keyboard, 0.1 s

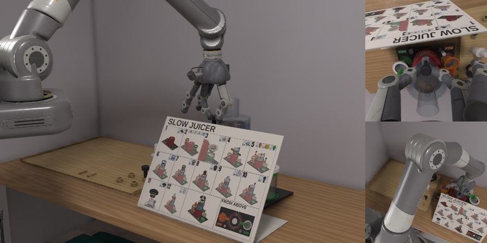R 95 319 1481, 3 100 5, -63 -2 78, 20, tips 0 -23 175, 30 111 168, 0 20 177, -30 109 170. Base. Camera 595, 0 22 97, 100 2 0

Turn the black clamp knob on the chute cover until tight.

> e1 x15 index 0 -2 2
